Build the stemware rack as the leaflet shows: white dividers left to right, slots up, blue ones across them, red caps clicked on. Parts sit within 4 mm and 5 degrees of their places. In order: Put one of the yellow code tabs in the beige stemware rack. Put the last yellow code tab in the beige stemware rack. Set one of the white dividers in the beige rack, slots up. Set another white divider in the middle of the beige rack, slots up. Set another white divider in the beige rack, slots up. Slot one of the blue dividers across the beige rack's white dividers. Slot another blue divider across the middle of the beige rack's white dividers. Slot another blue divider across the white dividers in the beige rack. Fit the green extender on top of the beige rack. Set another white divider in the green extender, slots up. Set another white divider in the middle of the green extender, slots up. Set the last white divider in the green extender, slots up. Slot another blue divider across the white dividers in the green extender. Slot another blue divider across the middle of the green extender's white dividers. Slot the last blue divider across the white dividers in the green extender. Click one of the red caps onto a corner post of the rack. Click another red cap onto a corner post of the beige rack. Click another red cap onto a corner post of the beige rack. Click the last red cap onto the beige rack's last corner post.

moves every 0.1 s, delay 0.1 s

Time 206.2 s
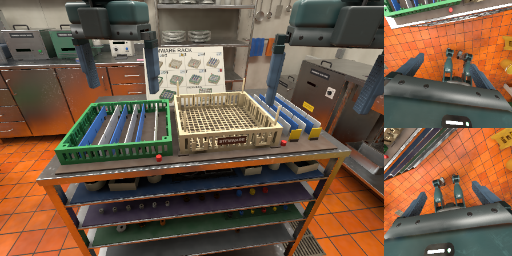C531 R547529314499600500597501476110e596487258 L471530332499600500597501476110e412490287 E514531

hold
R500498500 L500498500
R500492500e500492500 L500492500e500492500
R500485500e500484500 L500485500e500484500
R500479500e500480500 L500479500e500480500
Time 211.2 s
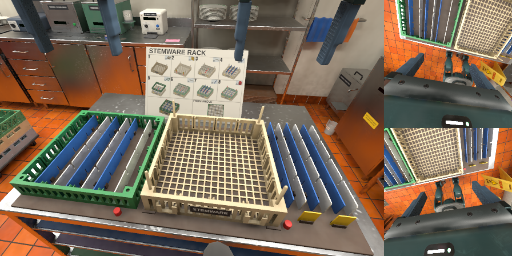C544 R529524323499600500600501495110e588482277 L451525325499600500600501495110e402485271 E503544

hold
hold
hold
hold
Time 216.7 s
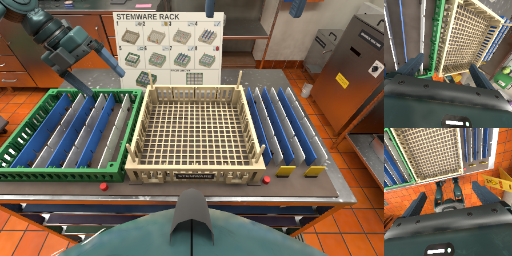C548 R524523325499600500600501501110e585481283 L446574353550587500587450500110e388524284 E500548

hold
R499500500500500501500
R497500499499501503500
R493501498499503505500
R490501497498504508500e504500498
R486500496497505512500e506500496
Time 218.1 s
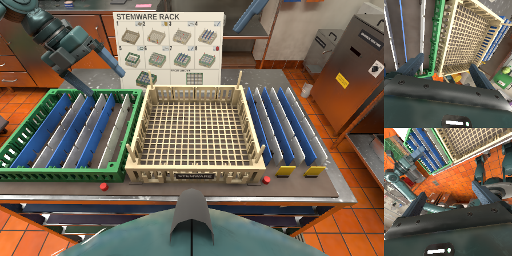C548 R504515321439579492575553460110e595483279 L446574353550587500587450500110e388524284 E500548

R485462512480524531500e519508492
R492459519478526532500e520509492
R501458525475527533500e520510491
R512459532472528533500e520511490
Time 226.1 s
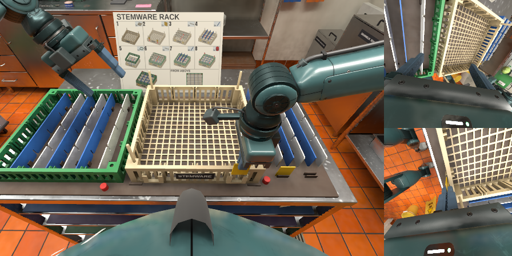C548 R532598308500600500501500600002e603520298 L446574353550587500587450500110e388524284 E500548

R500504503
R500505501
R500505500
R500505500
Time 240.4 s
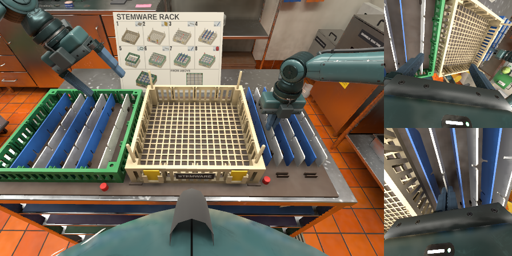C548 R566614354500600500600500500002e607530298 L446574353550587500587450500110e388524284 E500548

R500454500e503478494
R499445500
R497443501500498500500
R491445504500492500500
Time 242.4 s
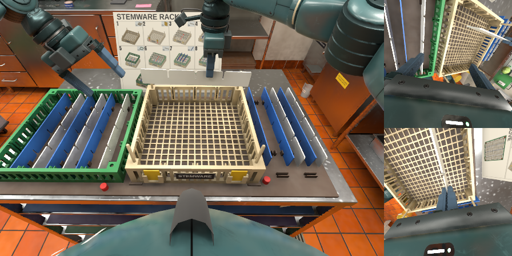C548 R515581374498600500502500600002e560525312 L446574353550587500587450500110e388524284 E500548

R500522500501500501500
R500509500501500501500
hold
R500500500
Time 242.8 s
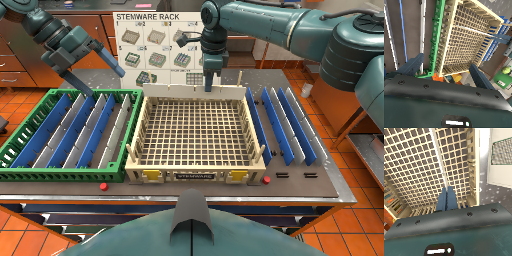C548 R515592374496600500500500600002e561531313 L446574353550587500587450500110e388524284 E500548

hold
hold
hold
R501503500
R501507500
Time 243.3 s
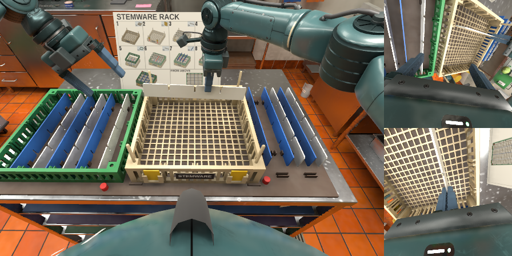C548 R515593374496600500500500600002e561532313 L446574353550587500587450500110e388524284 E500548

R500508500e499501500
R500506500e499499500
R501503500
R502504500500501499500
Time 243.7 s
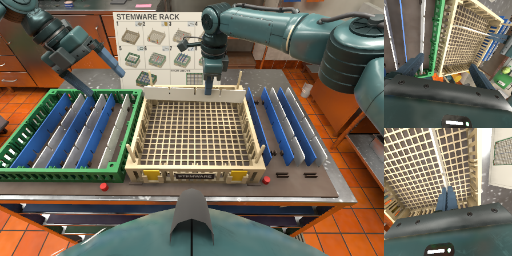C548 R515595374496600500500500600002e561532313 L446574353550587500587450500110e388524284 E500548

R501504500
R500504500500500498500
R499507500
R499510500500500498500
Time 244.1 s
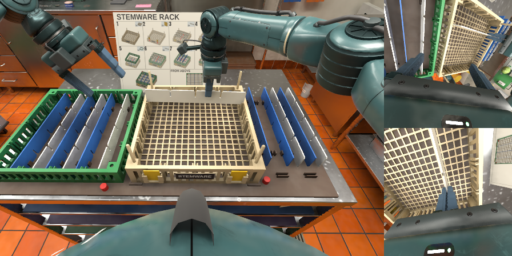C548 R516597374498600500501500600002e560533313 L446574353550587500587450500110e388524284 E500548

R499514500500500498500
R499516500
R500516500
R500515500
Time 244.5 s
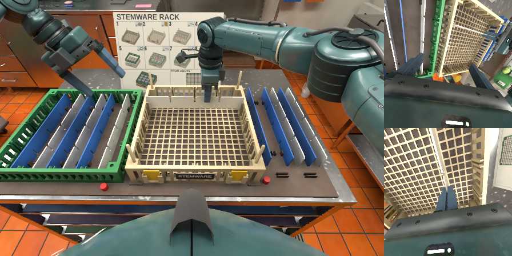C548 R515605374500600500501500600002e558537313 L446574353550587500587450500110e388524284 E500548

R500512500
R500507500
R500503500
hold
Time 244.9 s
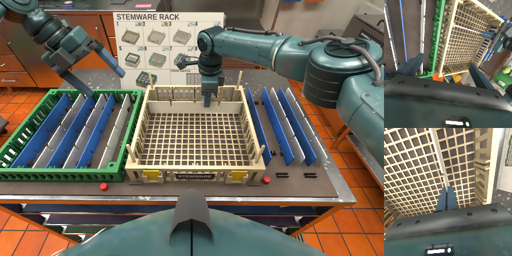C548 R515608374500600500501500600002e558539313 L446574353550587500587450500110e388524284 E500548

hold
R500500500500500500513
hold
hold
hold
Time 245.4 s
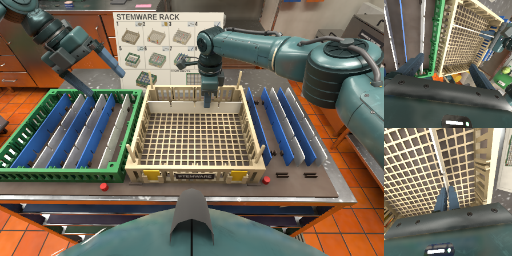C548 R515608374500600500501500600015e557539313 L446574353550587500587450500110e388524284 E500548

hold
hold
R500493500
R501485500
R506476498500504500500
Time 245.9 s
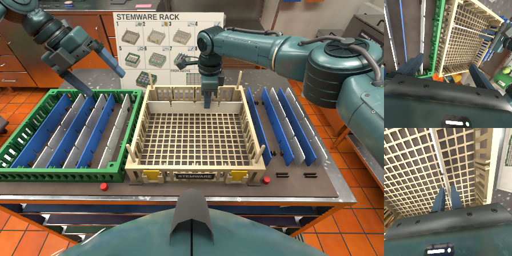C548 R515607374500600500501500600015e558539313 L446574353550587500587450500110e388524284 E500548

R513472496500509500500e519479499
R524480492500516500500e529479498
R534492489499523500500
R541500487499528500500
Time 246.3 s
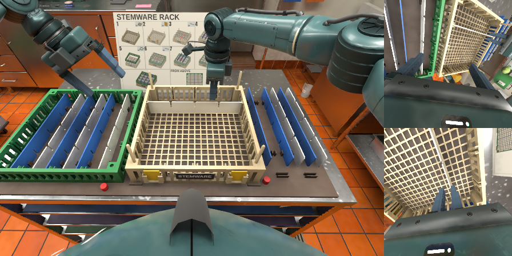C548 R521597372500600501515499599015e566531313 L446574353550587500587450500110e388524284 E500548

R545504486500531500500
R546505485500532500500
R547505486499531500500e540495484
R546505486499531500500e536494483
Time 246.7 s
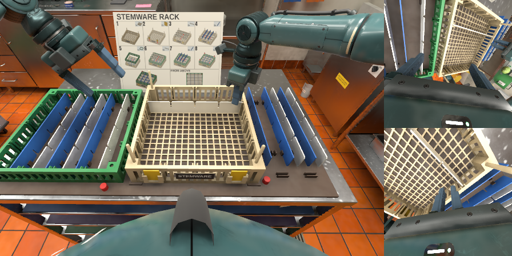C548 R543598365500600501562499578015e591527307 L446574353550587500587450500110e388524284 E500548

R546505485499532500500e535495481
R546504486500532500500
R546505486500531500500
R544505486500530500500
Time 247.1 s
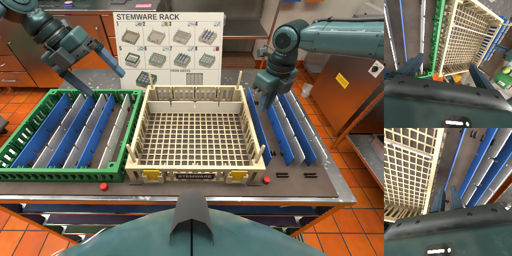C548 R561600360500600500589500546015e603526300 L446574353550587500587450500110e388524284 E500548

R541505487499528500500
R532507490499522500500
R521510494500514500500
R510513497500507500500e504502496
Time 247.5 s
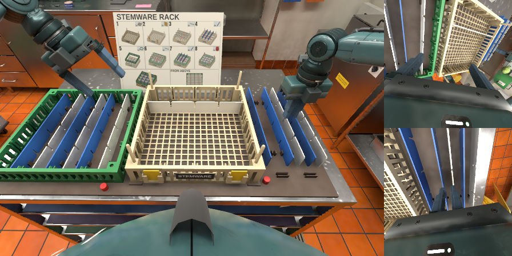C548 R579603354500600500600500506015e614528291 L446574353550587500587450500110e388524284 E500548

R503514499
R500508500
R500503500
hold
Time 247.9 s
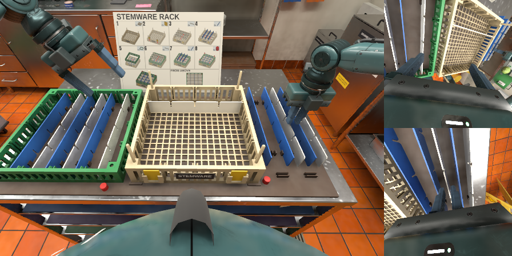C548 R582608353500600500600500499015e615529290 L446574353550587500587450500110e388524284 E500548

hold
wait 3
R499500500
hold
hold
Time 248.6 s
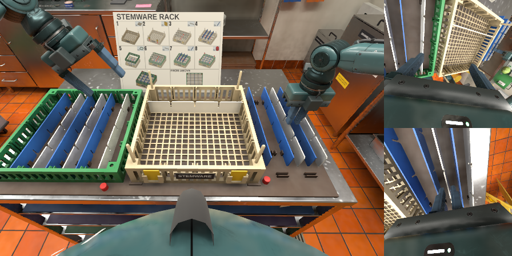C548 R582608354500600500600500500015e615529291 L446574353550587500587450500110e388524284 E500548

hold
R500507500
R500514500
R500517500
R501515500
